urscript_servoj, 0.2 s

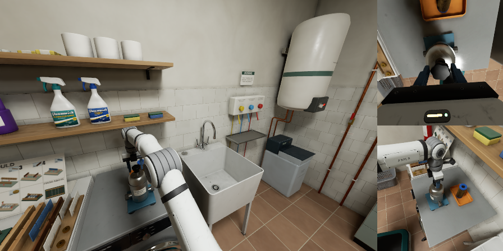R joints -24 45 54 0 81 -165, 682 276 237, 1 0 -100, 16 -99 0, 53. Torso joints 498. Camera 14 127 721, 91 -23 -33, -25 -97 0
servoj([-0.4185, 0.7770, 0.9380, -0.0007, 1.4209, -2.8811])
rq_move(131)
set_torso([0.498])

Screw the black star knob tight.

servoj([-0.4188, 0.7788, 0.9345, -0.0009, 1.4229, -2.8811])
rq_move(224)
